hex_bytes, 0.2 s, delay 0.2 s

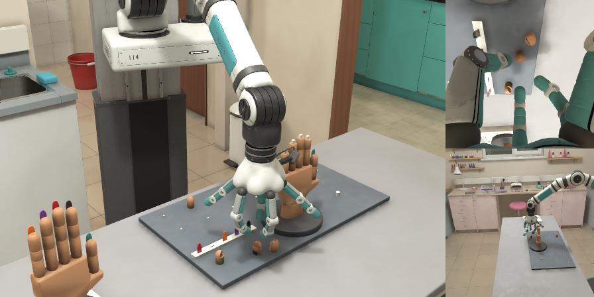R 75 595 913, 0 100 0, -22 0 -98, 44, tips 0 -30 146, 113 -37 129, 17 25 146, -17 24 146, -111 -36 131. Base. Camera 685, 0 43 90, 100 -1 0

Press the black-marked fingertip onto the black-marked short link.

7FD7FE8938027FA7C9C5080082D8078008008007EA7D07FD8197D8801800800800800800800
